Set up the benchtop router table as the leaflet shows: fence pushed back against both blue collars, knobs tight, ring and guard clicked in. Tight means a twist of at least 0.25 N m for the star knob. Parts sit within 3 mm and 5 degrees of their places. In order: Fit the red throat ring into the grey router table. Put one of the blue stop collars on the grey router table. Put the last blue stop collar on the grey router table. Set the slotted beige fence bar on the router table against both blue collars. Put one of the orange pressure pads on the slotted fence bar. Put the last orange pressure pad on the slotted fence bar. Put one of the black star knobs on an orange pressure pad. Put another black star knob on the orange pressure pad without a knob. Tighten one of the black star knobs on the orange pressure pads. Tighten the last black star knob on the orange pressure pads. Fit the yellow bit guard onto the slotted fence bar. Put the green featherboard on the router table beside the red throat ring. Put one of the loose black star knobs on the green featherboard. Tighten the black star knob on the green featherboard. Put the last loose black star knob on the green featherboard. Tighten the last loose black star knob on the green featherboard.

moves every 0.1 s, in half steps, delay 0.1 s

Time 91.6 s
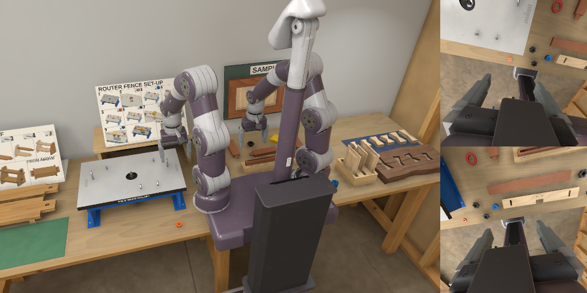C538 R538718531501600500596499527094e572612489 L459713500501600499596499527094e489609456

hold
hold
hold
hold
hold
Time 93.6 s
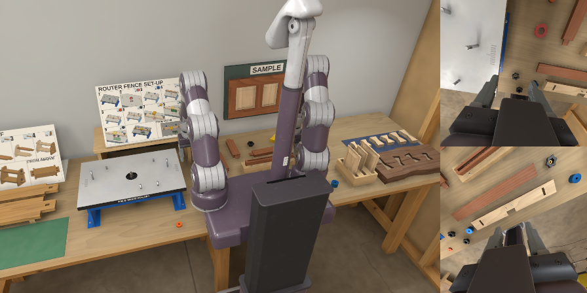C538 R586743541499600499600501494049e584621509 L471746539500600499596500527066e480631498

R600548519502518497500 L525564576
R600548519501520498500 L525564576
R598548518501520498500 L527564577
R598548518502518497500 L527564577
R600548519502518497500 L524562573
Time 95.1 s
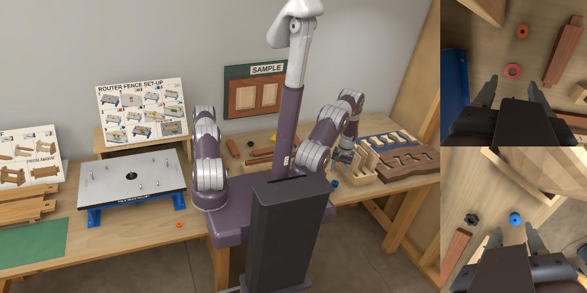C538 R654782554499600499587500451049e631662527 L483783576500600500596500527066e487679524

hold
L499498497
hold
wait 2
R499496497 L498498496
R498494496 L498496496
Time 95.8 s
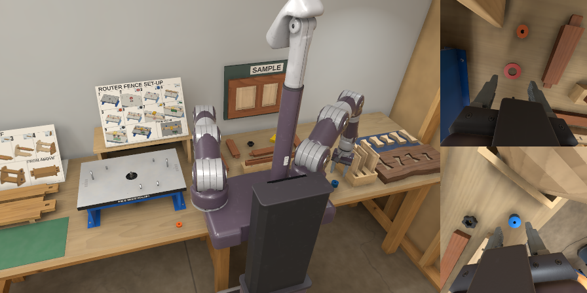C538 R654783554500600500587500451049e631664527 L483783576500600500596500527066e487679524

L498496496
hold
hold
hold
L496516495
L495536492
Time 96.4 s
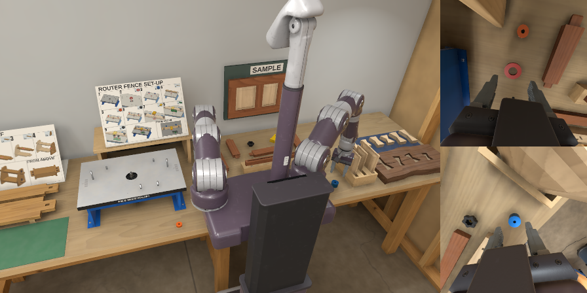C538 R654783554500600500587500451049e631664527 L483783576500600500596500527066e487678524

L497552493
L498560496
L498554496
R499498497 L499540497
L499526497
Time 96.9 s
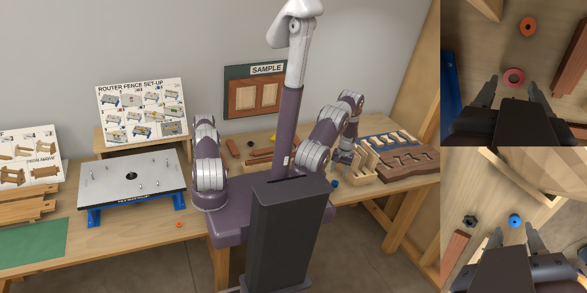C538 R654783554500600500587500451049e631664527 L482796575500600499596500527066e487691524

L499518497
L498508499
L499502497
hold
hold
L499498497500500500460
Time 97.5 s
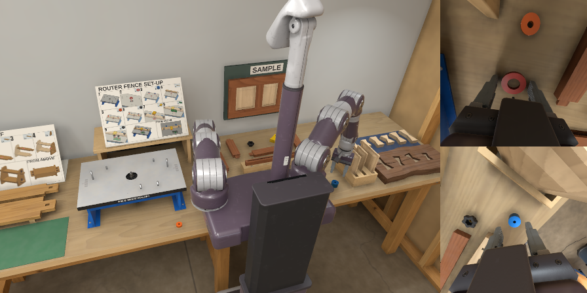C538 R654783554500600500587500451049e631664527 L482801575500600500596500527066e487696524

L499498497500500500460
L499498497501500498460
L498498499501500498490
L497496498500500500490
L499484497500500500490
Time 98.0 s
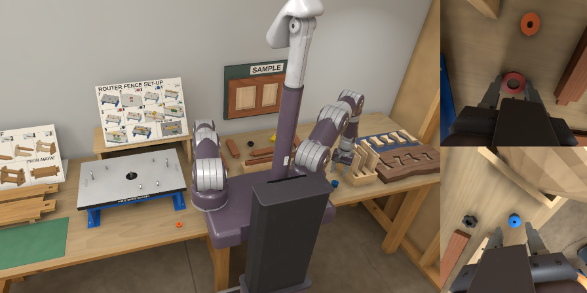C538 R654783554500600500587500451049e631664527 L482801575500600500596500527050e486696524

L499468497
L499450497
L499438497
L499434497
L498438496
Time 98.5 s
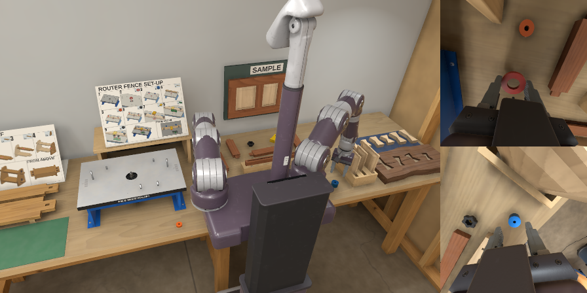C538 R654783554500600500587500451049e631664527 L482791575500600501596500527050e486685524

L498452496
L499468497
L499482497
hold
hold
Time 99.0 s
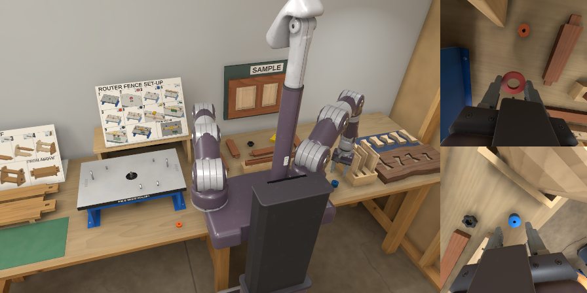C538 R654783554500600500587500451049e631664527 L482780575500600500596500527050e487676524

hold
L499472497
L498442496
L493414496
L484398495498498499500
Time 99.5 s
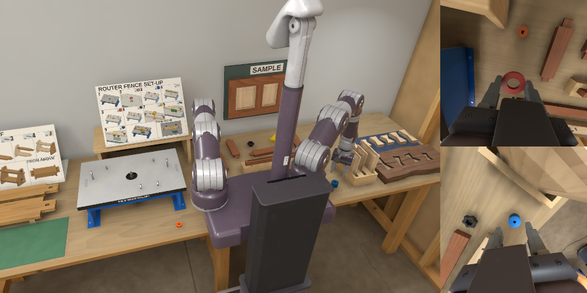C538 R654783554500600500587500451049e631664527 L482772575500600501596500527050e487670523

L463398491
L439410487497498501500
L417432485
L402454482499498502500
L392474480
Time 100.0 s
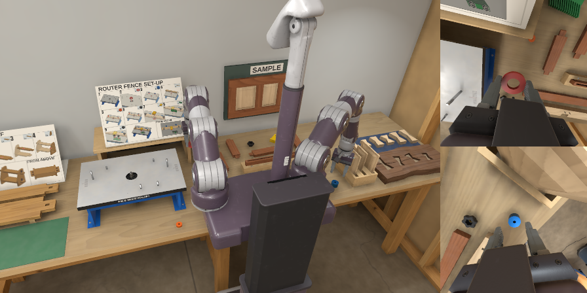C538 R654783554500600500587500451049e631664527 L468750573500600500596500528050e480654517

L389488476500498500500
L390498467
L395498460499498502500
L401500448
L405500436499498502500
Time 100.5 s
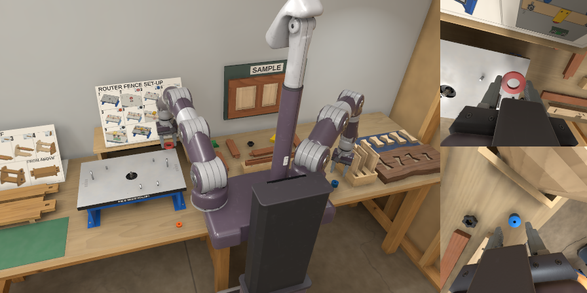C538 R654783554500600500587500451049e632664527 L439748565501600500595499530050e465654512

L412498426
L418498421500498500500
L428498413
L433498409499498502500
L437498409
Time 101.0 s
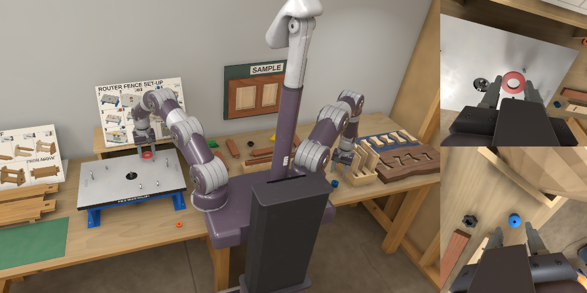C538 R654783554500600500587500451049e632664527 L417748545501600501595499531050e452650502

L439500413
L448506426
L458512440
L476520463499498502500
L489526484
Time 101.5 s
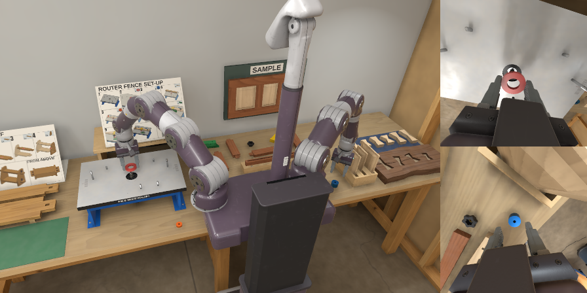C538 R654783553500600500587500451049e632664527 L403750526500600500595500532050e443647491

L499516494
L501504498500500500500
hold
L499498497
hold
hold
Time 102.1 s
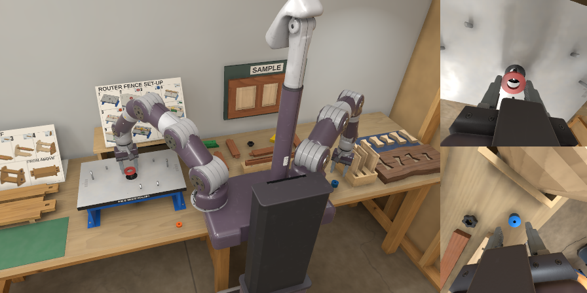C538 R654783554500600500587500451049e631664527 L402753525500600500595500532050e441649491

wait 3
L501506503
L503514507
L502524504
L502528501503500499500
L501526498
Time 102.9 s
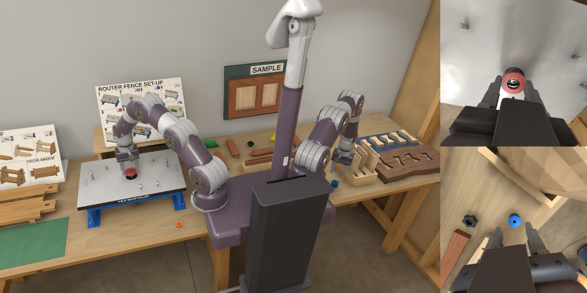C538 R654783554500600500587500451049e631664527 L402756526500600500595500532050e441652492

L499518497
L499512497
L501510498
hold
hold
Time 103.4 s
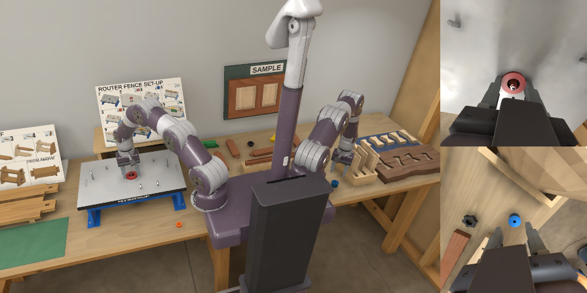C538 R654783554500600500587500451049e631664527 L403761526500600501595499533050e439655493

hold
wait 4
L501498498500500500514
L501498498500500500510
hold
L501500498
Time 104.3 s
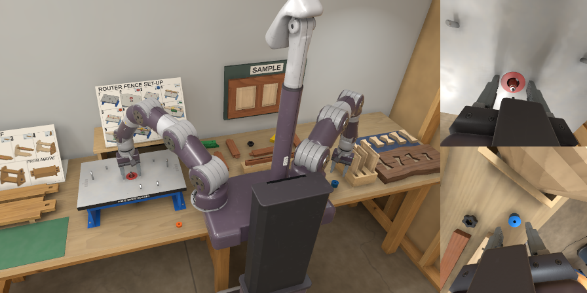C538 R654783554500600500587500451049e631664527 L403761527500600500595500532060e440655493

L500494500
L500484500
L498482499498500499500
hold
hold
hold
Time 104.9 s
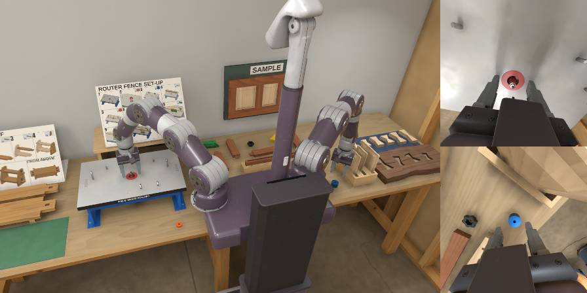C538 R654783554500600500587500451049e631664527 L403759527501600500595499532060e440654493

L501498498501500498464
hold
hold
hold
L499504497
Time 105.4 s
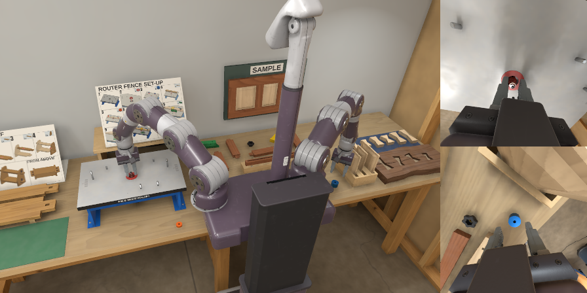C538 R654783554500600500587500451049e631664527 L403759527501600500595499532024e440654493

L499510497
L499514497
L499516497
L499512497
hold
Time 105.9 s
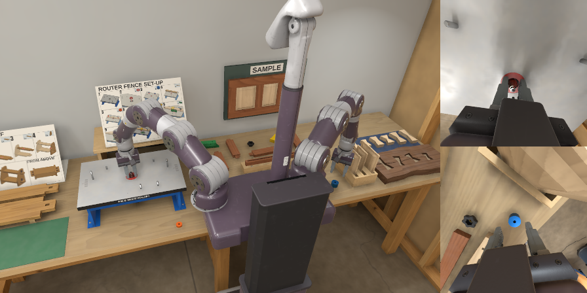C538 R654783554500600500587500451049e631664527 L403762527501600500595499532023e439656493

L501508498500500500500
hold
hold
L502480497500506500500
L510454495500512500500
L535432487500518500500
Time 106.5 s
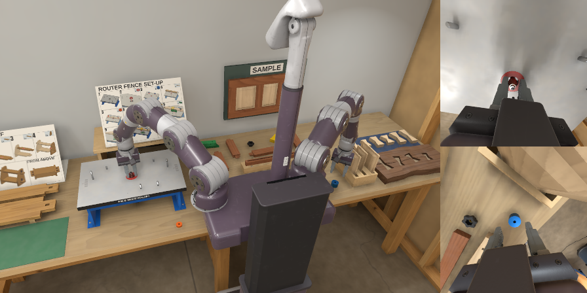C538 R654783554500600499587500451049e631664527 L403759527501600500596499530024e440655493

L564432475500522500526
L586454467500524500500
L599480464500522500500
L604496465499522497500
L607500464499522497500
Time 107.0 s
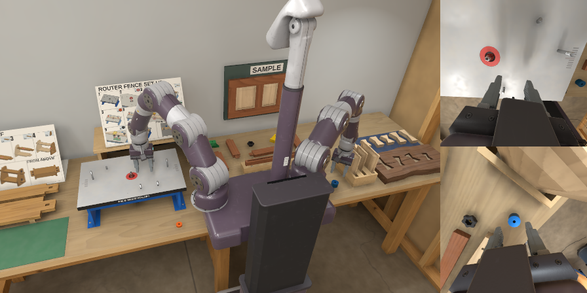C538 R654783553500600500587500451049e632664527 L423748520500600501599500510050e452637488

L606500461499520497500
L608498462498520499500
L608498465498520499500
L608500472501520498500
L610500481501520498500
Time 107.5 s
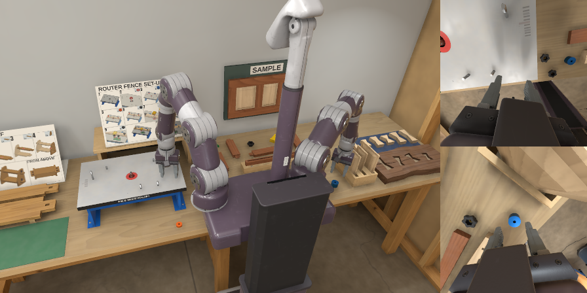C538 R654783554500600500587500451049e631664527 L452748510499600500600501491050e467628485

L612500489499522497500
L613500499499522497500
L613500506499522497500
L612498515500520496500
L610502521500520496500
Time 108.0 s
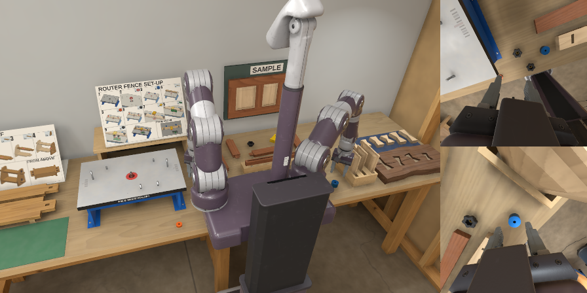C538 R654783554500600500587500451049e631664527 L482748510499600500596501471050e484625486

L607514526499524497500
L603528529499524497500
L589552524500526496500
L571574520502528497500
L547590512502526497500
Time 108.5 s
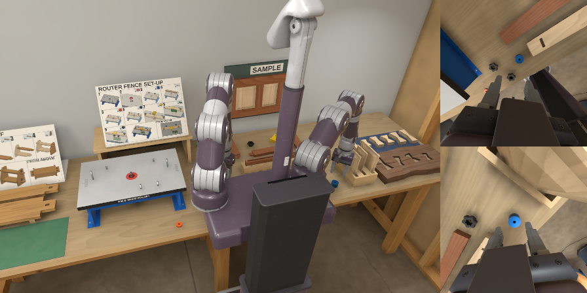C538 R654783554500600500587500451049e631664527 L508756516499600499587501451050e502631494

L527596506502522497500
L510588499501518498500
L503574499501514498500
L501554498503510499500
L499538497503508499500
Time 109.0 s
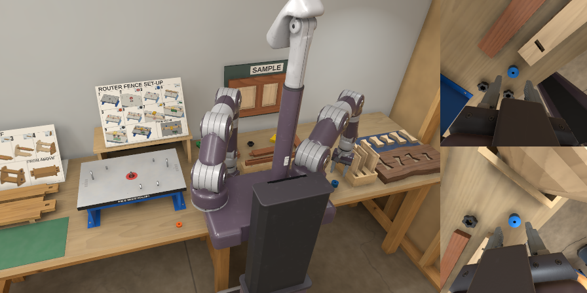C538 R654783554500600500587500451049e631664527 L513779518500600499577500436050e510651507

L499518497
Le506504520
Le504498519
Le504498519
Le504498519
Le504500519
L497500498
Le503500521
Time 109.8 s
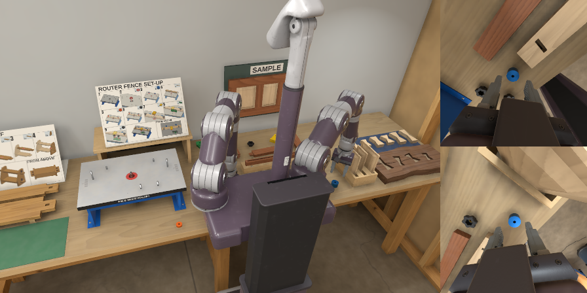C538 R654783554500600500587500451049e631664527 L513783518500600500575500434050e510656509

Le504498519
Le504498519
Le504496519
Le504498519
Le503500509
hold
R497506493e498502499 L496508495e501508513
R494522487 L492522490500500500500
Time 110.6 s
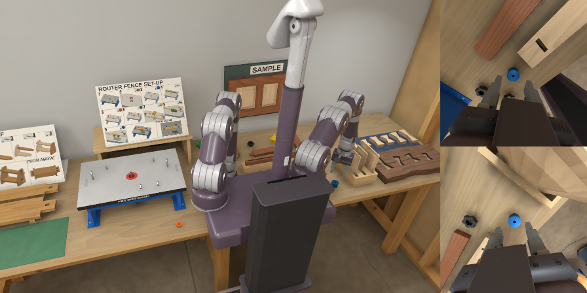C538 R654783554500600500587500451049e631664527 L513783518500600500575500434050e510656510

R494542487503500499500 L492540487
R497558491 L494556491
R499558497 L496554495
R498546499 L499542497
R498532499 L499530497
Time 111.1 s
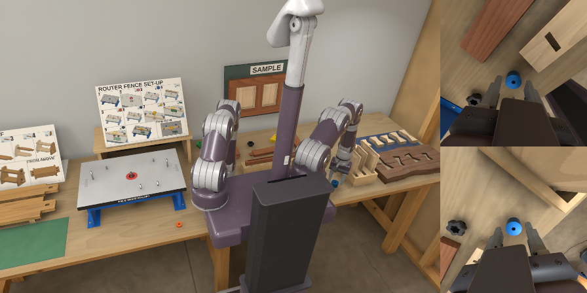C538 R653797552500600500587500451049e633674528 L511795516500600500575500434050e511667514

R499522497 L498522496
R499514497 L498514496
hold
hold
hold
R498498496500500500460 L498498499500500500460
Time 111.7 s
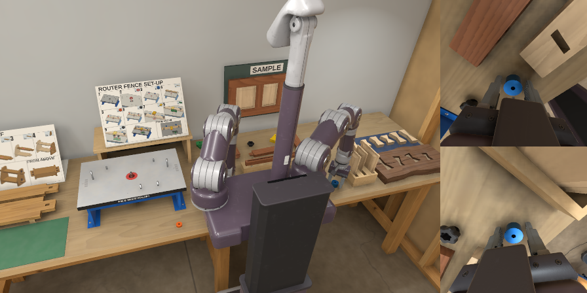C538 R653801552500600501587500451049e634680529 L511800516500600500575500434050e511673515

R498498496500500500460 L498498499500500500460
R498496499500500500460 L499500497500500500460
R498496499 L499500497500500500490
R499490497 L499492497500500500490
R499476497 L498478499500500500490
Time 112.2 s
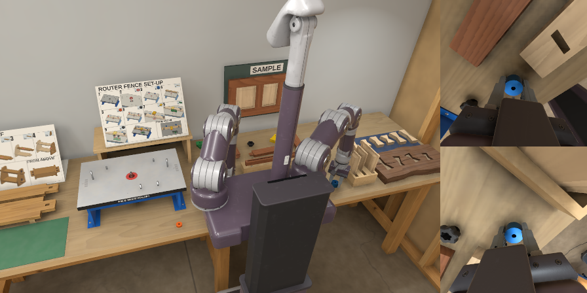C538 R653801552500600500587500451034e634680529 L511800516500600500575500434035e511673515

R499458497 L498458499
R498440496 L499442497
R498434496 L499436497
R498436496 L499438497
R498446499 L498446499
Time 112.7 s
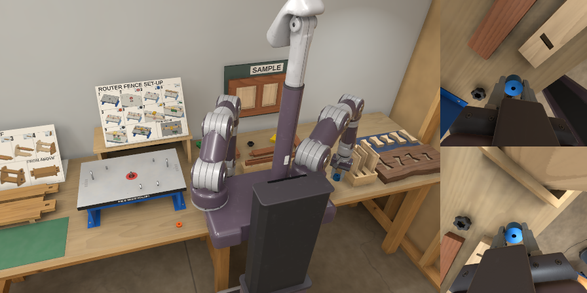C538 R653788551500600501587500451034e632669527 L511787516500600500575500434035e510661512

R498460499 L498460499
R499474497 L498476499
hold
hold
hold
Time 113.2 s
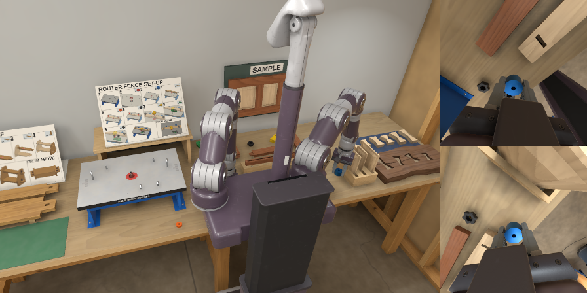C538 R653781551500600500587500451034e631661526 L511779516500600500575500434035e509653509

L499498497
R497496498
hold
hold
R476490496500496500500 L481480504500486500500
R448480495500490500500 L462460511500472500500e461468482
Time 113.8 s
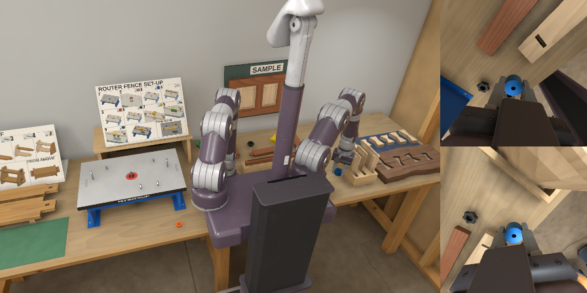C538 R653781552500600500587500451034e631661526 L511779516500600500575500434035e509653509

R423468493500484500500 L443444518500460500500e448454474
R408462491500482500500 L430432519500450500500e444446469
R400460493500480500500 L425424523500446500500
R398464491499480502500 L425426523500444500500
R400464493499480502500 L427428524499446502500
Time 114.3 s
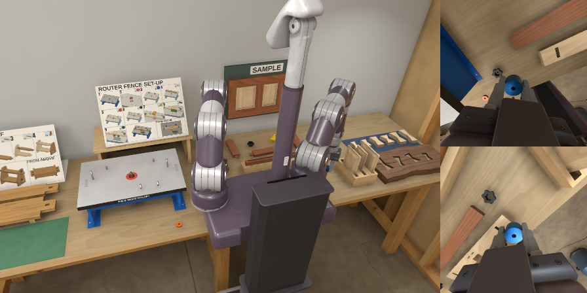C538 R633773551501600501593499464034e618650527 L497764522501600500595499467035e496640502

R398464491499480502500 L433430523499448502500
R398462491501478503500 L440438519499456502500
R397460490501478503500 L450450515499464502500
R397460490499480502500 L462462511500472500500
R397462493499480502500 L474474507500480500500
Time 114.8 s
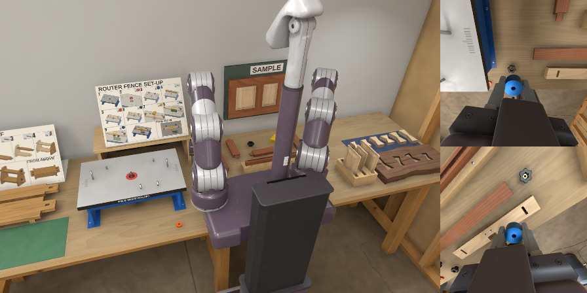C538 R606763549501600501599499483034e599639526 L481748528500600500599500511035e486630494

R397462493499478502500 L486486503
R398462491499478502500
R398462491501480503500
R398462491500480504500
R397460493498480503500
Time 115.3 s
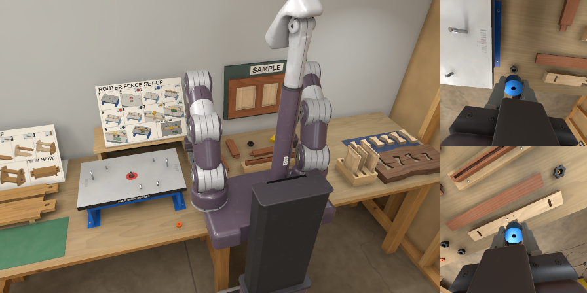C538 R578753548501600501600499502034e580631520 L477744529500600499598500519035e484628493

R397460493499478502500
R400462493499480502500
R407464492501482503500
R422470492500484504500
R437474495498486503500
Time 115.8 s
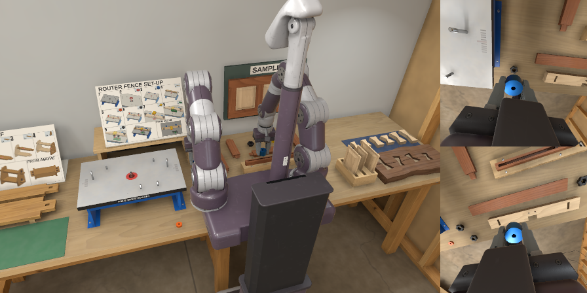C538 R552744547501600501598499521034e566626512 L477744529500600500598500519035e484628493

R452480497499490502500
R463484498500492500500
R481492497
R494496498
R500498500501500503500
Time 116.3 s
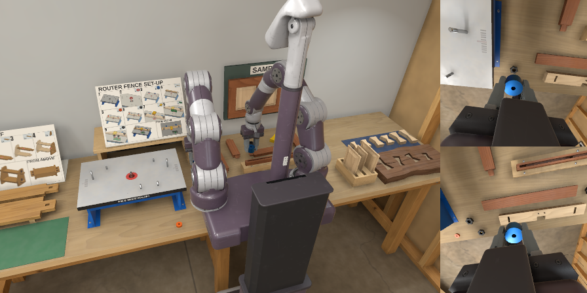C538 R540739547501600500596499529034e561625510 L477744529500600500598500519035e484628493

R501498498
hold
hold
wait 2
R503498499 L504498498
hold
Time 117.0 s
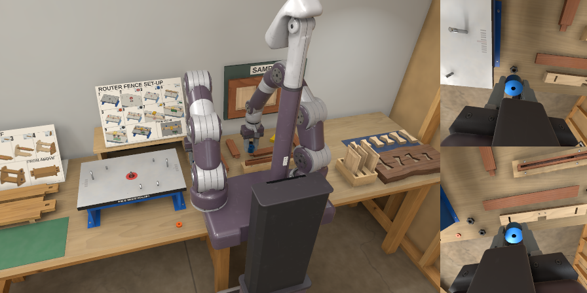C538 R540739547500600500596500529034e561625510 L477744529500600500598500519035e484628493

hold
hold
hold
B500506500
B500515500
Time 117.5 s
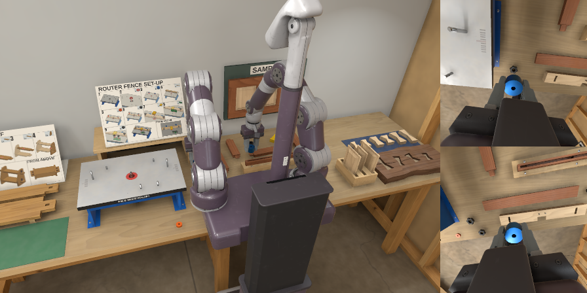C538 R540739547500600500596500529034e561625510 L477744529500600500598500519035e484628493

B500526500
B500536500
B501545499
B501552499
L498498499 B501558500
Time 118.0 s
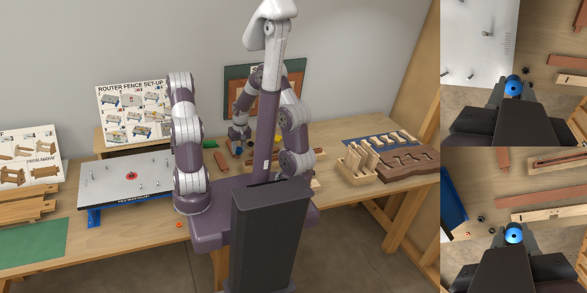C538 R523739542500600501596500529034e546625506 L460744525500600500598500519035e469628489

B500563500
B500566499
B501567499
B501567499
B500565500
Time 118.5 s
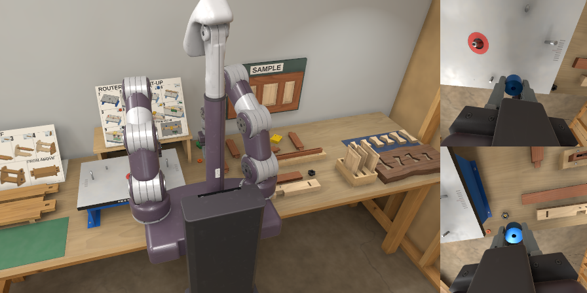C538 R489739533500600501596500529034e514625497 L426744516500600500598500519035e436628480

B500560500
R504498498500500500500 B501553499
B501546499
B500538500
B500528500
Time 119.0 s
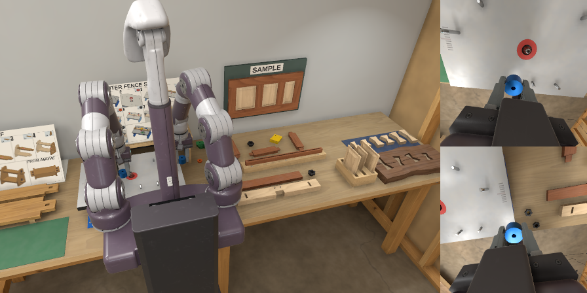C538 R460739526500600500596500529034e484625489 L397744509501600500598499519035e407628473

B500518500
B501508500
B508504500
B521506500
B534511499
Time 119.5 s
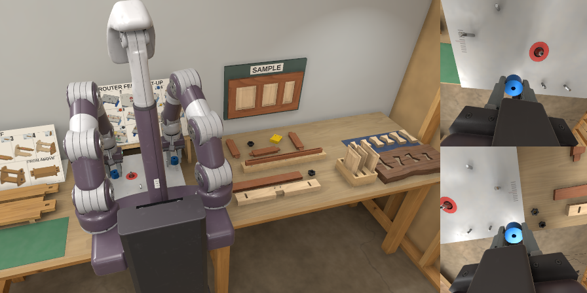C538 R454739525500600501596500529034e475625488 L391744508500600500598500519035e398628472

B544515499
B550517499
B552517499
B547516499
B538513499
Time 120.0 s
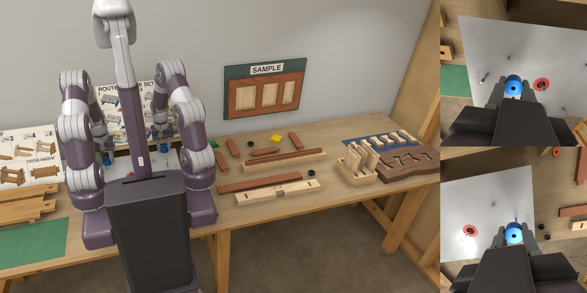C538 R438740549500600500596500528034e461625509 L375745532501600499598499518035e384628492

B526509500
B512504500
hold
hold
hold
